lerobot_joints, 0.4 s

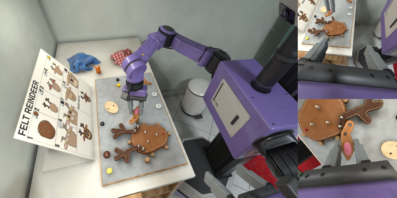R joints 104 41 89 101 79 99 -42, 491 -84 88, 0 26 -96, 95 -30 -9, 35. L joints 148 110 74 133 111 103 -79, 303 254 239, 17 -82 -55, -98 -9 -18, 94. Torso joints 582. Base. Camera 539 332 661, -15 -63 -76, -98 17 6
{"right_j1.pos": 103.6, "right_j2.pos": 41.0, "right_j3.pos": 88.5, "right_j4.pos": 100.8, "right_j5.pos": 79.0, "right_j6.pos": 98.7, "right_j7.pos": -42.0, "right_grip.pos": 37, "left_j1.pos": 147.6, "left_j2.pos": 110.0, "left_j3.pos": 74.0, "left_j4.pos": 132.6, "left_j5.pos": 110.7, "left_j6.pos": 103.5, "left_j7.pos": -78.7, "left_grip.pos": 100, "t1.pos": 582.0, "forward.pos": 0.0, "left.pos": 0.0, "turn_left.pos": 0.0}

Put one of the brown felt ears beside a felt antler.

{"right_j1.pos": 99.9, "right_j2.pos": 39.9, "right_j3.pos": 90.6, "right_j4.pos": 101.8, "right_j5.pos": 79.0, "right_j6.pos": 94.2, "right_j7.pos": -54.1, "right_grip.pos": 1, "left_j1.pos": 147.6, "left_j2.pos": 110.0, "left_j3.pos": 74.0, "left_j4.pos": 132.7, "left_j5.pos": 110.7, "left_j6.pos": 103.4, "left_j7.pos": -78.7, "left_grip.pos": 100, "t1.pos": 582.0, "forward.pos": 0.0, "left.pos": 0.0, "turn_left.pos": 0.0}
